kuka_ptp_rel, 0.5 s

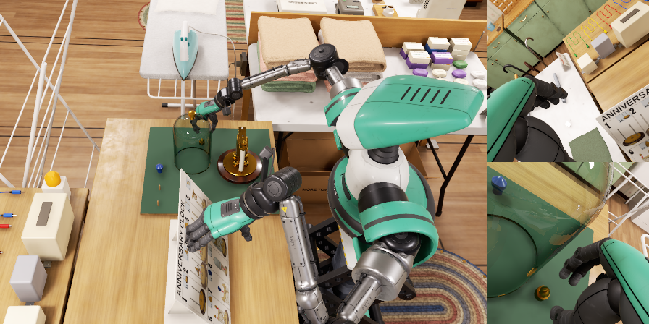R joints 67 87 -89 88 84 -27 13, 474 -523 75, 1 5 -100, 99 -13 0, 34, tips 15 22 124, 24 71 125, 6 71 125, -10 40 66, -21 39 59. L joints 89 53 -36 113 74 -115 45, 436 240 492, 0 0 -100, -100 0 0, 96, tips 15 12 123, 21 -106 124, 4 -106 125, -13 -107 122, -28 -104 102. Torso joints 292. Base. Camera 473 801 1336, -8 -67 -73, -100 4 7

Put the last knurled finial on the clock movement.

R: PTP_REL {A1 -2.71, A2 -4.32, A3 -1.19, A4 -3.24, A5 -3.48, A6 3.75, A7 3.80}
R: GRIP(33.5)
R: SET_thumb({thumb_x -0.1, thumb_y 1.5, thumb_z 0.0})
R: SET_index({index_x 0.0, index_y -1.0, index_z 0.0})
R: SET_middle({middle_x 0.0, middle_y -1.5, middle_z 0.0})
L: PTP_REL {A1 0.02, A2 0.03, A3 0.05, A4 0.08, A5 0.06, A6 -0.04, A7 0.05}
